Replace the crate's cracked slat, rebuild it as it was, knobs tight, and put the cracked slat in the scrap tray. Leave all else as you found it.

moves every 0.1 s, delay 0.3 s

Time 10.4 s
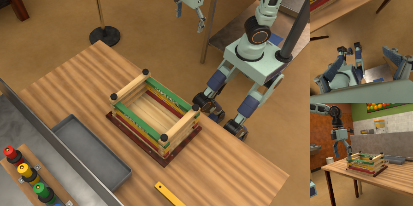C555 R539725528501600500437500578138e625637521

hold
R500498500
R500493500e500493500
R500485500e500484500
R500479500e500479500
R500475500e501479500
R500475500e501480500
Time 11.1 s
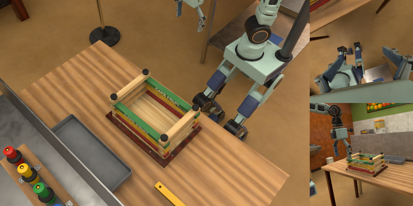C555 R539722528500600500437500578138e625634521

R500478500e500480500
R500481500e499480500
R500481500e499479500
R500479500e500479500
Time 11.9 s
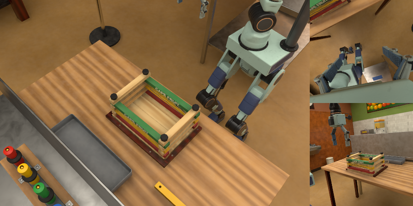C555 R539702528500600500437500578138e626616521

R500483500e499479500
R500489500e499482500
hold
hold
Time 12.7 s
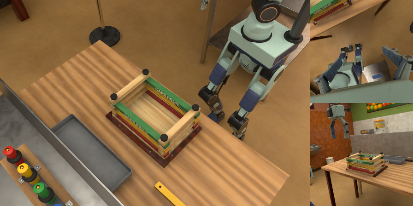C555 R539693528501600500437500578138e625604521

B508502503
B521505508
B534508514
B546510518
B554512521
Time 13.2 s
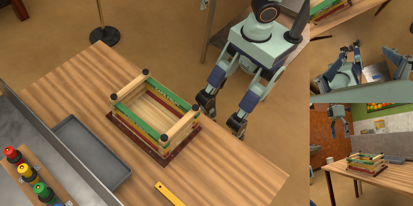C555 R537693525500600499437501577138e623604518

B559513523
B560514523
B557513522
B551512520
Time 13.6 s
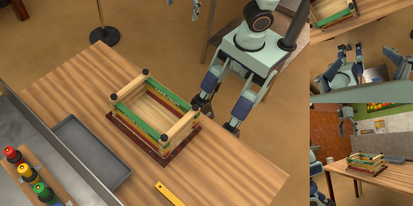C555 R523693501500600500432500573138e609604500

B541510516
B530507512
B517504507
hold
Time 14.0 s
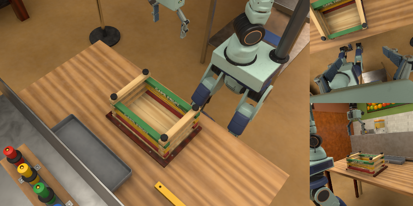C555 R511693476501600500428500569138e597604480

hold
hold
hold
hold
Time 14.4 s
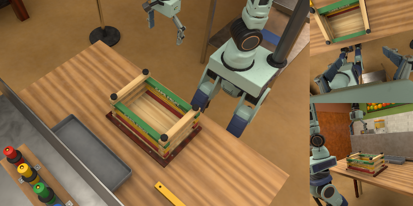C555 R509693471501600500427500568138e594604476

hold
R498504500500510500460
R495509500500523500460
R492515500500537500460
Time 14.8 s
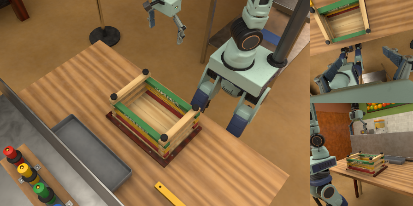C555 R509693471500600500427500568138e595604477

R490518500500547500460
R488520499500552500460
R488521499499554501460
R488521500499554501467
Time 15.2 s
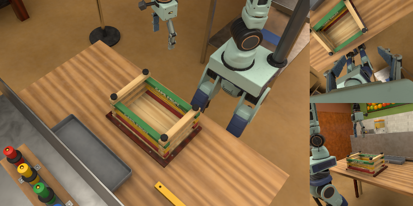C555 R506699471501600500469500595100e590604476

R488521500500556500500
R488521499500555500500
R488521499500555501500
R489521500500556501500
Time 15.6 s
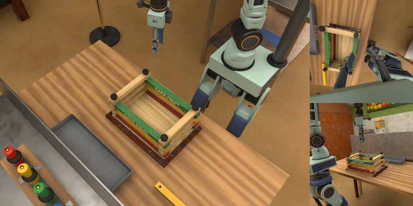C555 R500708471501600500549500587052e582605474

R488521500500555500500
R488521499500555500500
R488521499500555501500
R488521500500554501500
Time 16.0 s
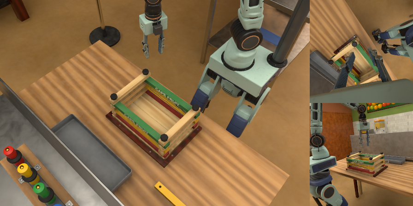C555 R495717471501600500597499523052e573606473

R488521500499554501500
R489520500499552500500
R491517499500547500500
R493513499500535500500
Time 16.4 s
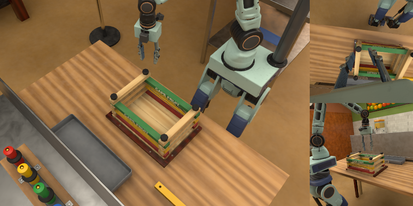C555 R490727471500600500583500445052e564609470

R495508499500522500500
R498503501500510501500
R499501500500503501500
R500500500
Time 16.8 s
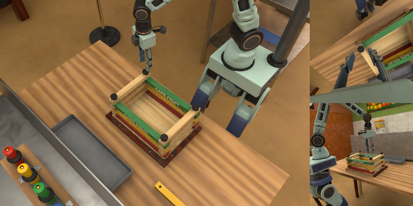C555 R487732471501600500543499410052e558611467

hold
R500501500
R501507500
R501515500500501500500
R500521500
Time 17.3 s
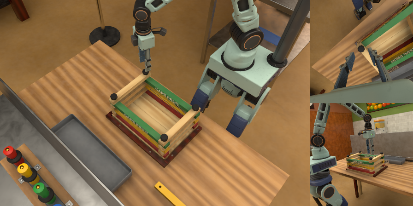C555 R487733471500600500541500409052e558611467

R500523500
R500521500
R500515500e491504502
R500508500
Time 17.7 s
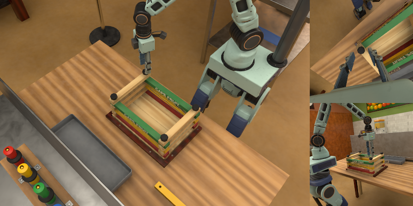C555 R487740471500600500540500408052e553613466

hold
R501500500
R501500500500500500460
R500500500500500500460
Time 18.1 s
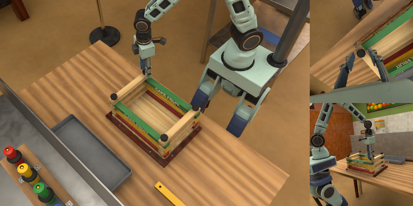C555 R487745471500600500540500408052e551614466

R500500500500500500460
R500500500500500500460
hold
hold
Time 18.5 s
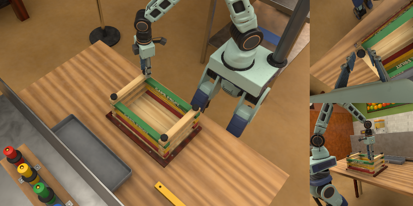C555 R487745471500600500540500408035e551614466

hold
hold
R500500500500477500500
R500500500501453500500
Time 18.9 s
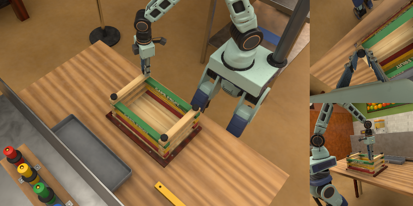C555 R487745471500600500540500408029e551614466

R500499500501444500500
R500499500501444500500
R500499500501443500500
R500499500501443500500e500500513
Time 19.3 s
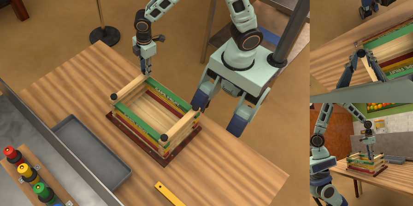C555 R487745471500600500575500434029e551614469

R500499500501443500500
R500499500501444500500
R500499501500444500500
R500499501500443500500
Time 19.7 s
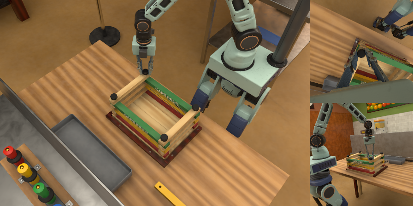C555 R487745471500600500599500513029e551614474

R500499501500443500500
R500499501500444500500e500500514
R500499501501443500500
R500499501501443500500
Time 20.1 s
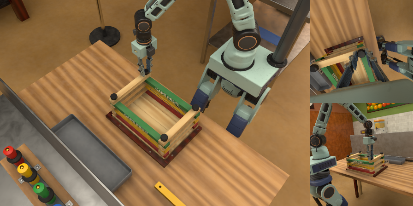C555 R487745471501600500557500582029e550614479

R500499501500443500500
R500499501500444500500
R500499501501444500500e500502515
R500499501501443500500
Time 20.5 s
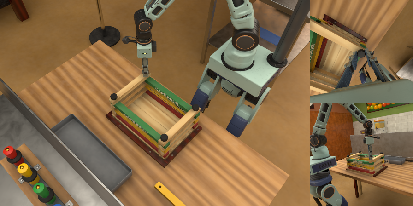C555 R487745471501600500476500597029e550615484

R500499501501443500500
R500500501501444500500
R500500501501444500500
R500500501501443500500e499505518
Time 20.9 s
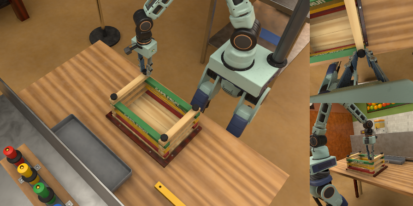C555 R487745471500600500412501547028e550616491

R500500501501444500500
R500500501501448500512
R500500502500467500500
R500499501500488500500
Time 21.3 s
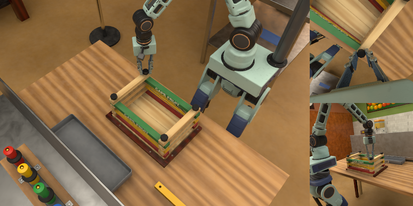C555 R487745471500600500406500465029e549618498

hold
R500500499500504500500
R501501499500524500500
R501500499500545500500
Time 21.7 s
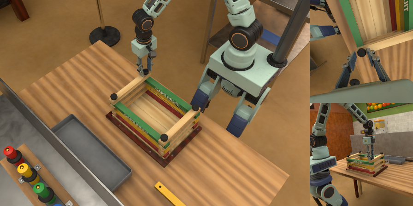C555 R487745471500600500427500431041e549619501

R500500499500555500500
R500500500500558500500
R500500500500558500500e502495485
R500499499500558501500
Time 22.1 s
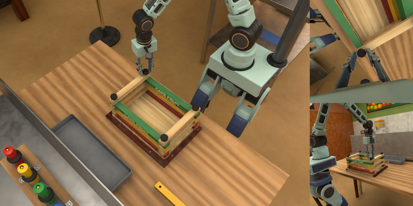C555 R487745471500600500405500469041e549617495

R500500500500558501500
R500500500500557500500
R500500500499557500500
R500500499500557500500
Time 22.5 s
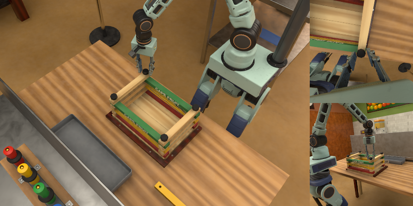C555 R487745471500600500415500553041e550615488

R500500499500558500500e501498489
R500500499500557500500
R500500501500557500500
R500500500500557500500
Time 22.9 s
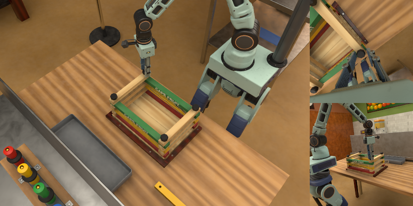C555 R487745471500600500484500599041e550615482

R500500500500557501500
R500500500500557501500
R501500500500557500500
R500500499500557500500e500500492
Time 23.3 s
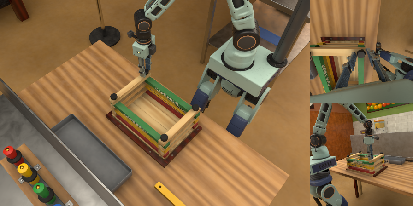C555 R487745471500600500564500577041e551614477

R500500499500557500500
R500500500499557500500
R500500500499557500500
R500500500500553500460
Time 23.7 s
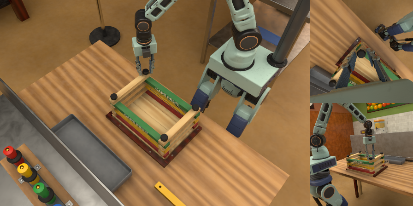C555 R487745471500600500600500502041e551614473

R500500500500533500500
R500500500500513500500
hold
hold
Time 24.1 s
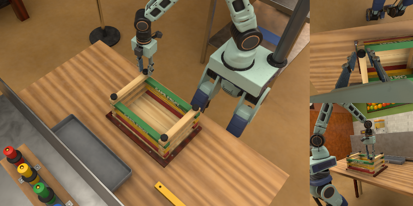C555 R487745471500600500572500430038e551614468

hold
R501500500501496500500
R501500500501476500500
R501500500500454500500
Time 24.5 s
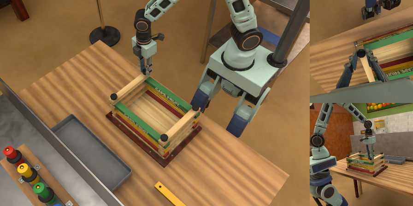C555 R487745471500600500568500427030e551614468

R501500501500444500500
R500500501500443500500e500499514
R500500501500442500500
R500500501500442500500
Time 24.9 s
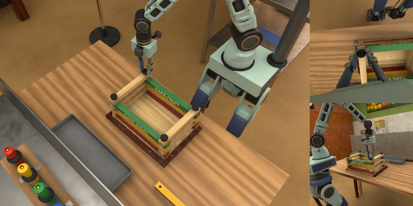C555 R487745471500600500593500464030e551614471

R500500501500443500500
R500500501500443500500
R500500501501443500500
R500500501501443500500e500501514
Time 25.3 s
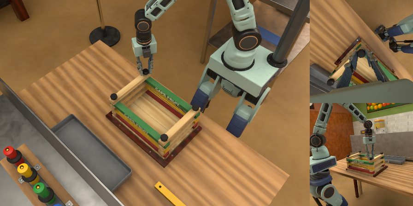C555 R487745471500600500588500547030e551614476

R500500501500442500500
R499500501500443500500
R499500501501443500500
R499500501501443500500
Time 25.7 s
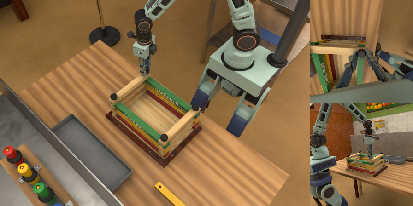C555 R487745471500600500522500598030e551614482

R499500501501442500500
R500500501501442500500e499503516
R500500501501443500500
R500500501500443500500
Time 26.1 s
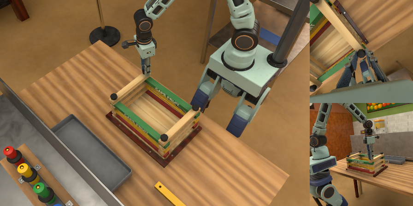C555 R487745471500600500441500581029e550615487

R500500501500442500500
R500500501500443500500
R500500501501443500500e497506519
R500500501501447500500
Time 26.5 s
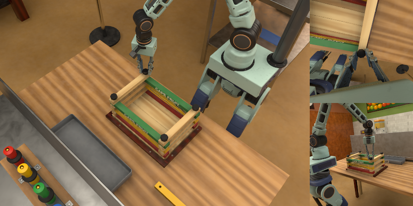C555 R487745471500600500400500508029e550617494

R500500501500467499500
hold
hold
R500500501501500500500
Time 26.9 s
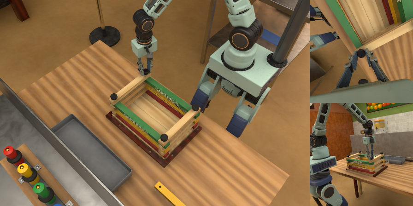C555 R487745471500600500424500434029e549619501

hold
hold
R500500501500501500512
hold
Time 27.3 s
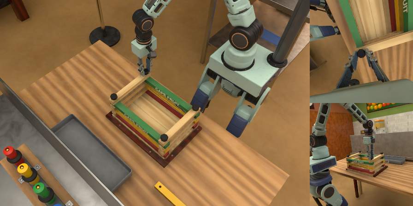C555 R487745471500600500428500431029e549619501

hold
hold
R501500500501504500500
R501500500500524500500
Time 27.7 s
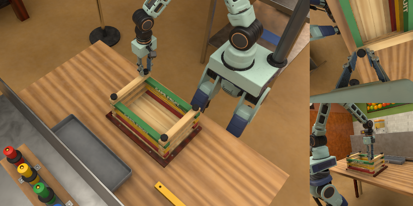C555 R487745471500600500427500431042e549619501

R500500499500545500500
R500500499500555500500
R500500499500558500500
R500500500500557500500
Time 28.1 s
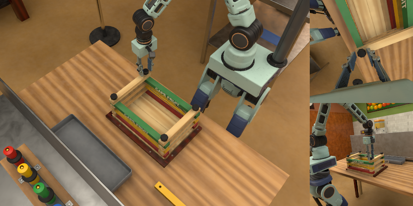C555 R487745471500600500413500451042e549618497

R500500500500557501500
R500499500500557501500e503497488
R500499500500557500500
R500500500499557500500
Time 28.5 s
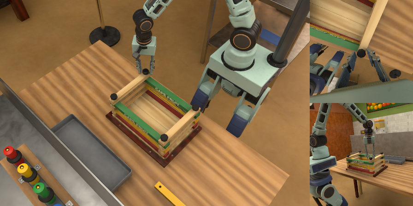C555 R487745471501600500406500533042e550616489

R500500499500557500500
R500500500500557500500
R500500500500557500500
R500500500500558500500
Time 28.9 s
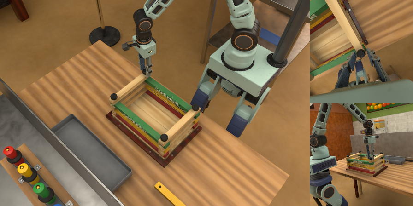C555 R487745471500600500464500593042e550615484

R500500499500557501500
R500500500500558501500
R500500500500557500500e500499492
R500500500500557500500
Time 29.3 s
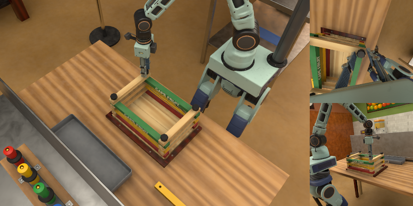C555 R487745471501600500546500589042e551614478

R500500500500558500500
R500500499499557500500
R500500500500557500500
R500500500500558500500
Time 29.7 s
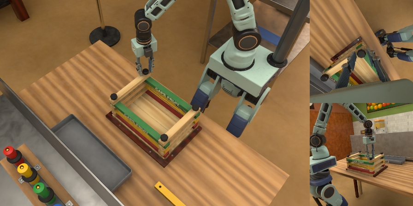C555 R487745471500600500597500523042e551614473

R500500499500553500460
R500500500500532500500
R500500500500511500500
R500500500500502500500
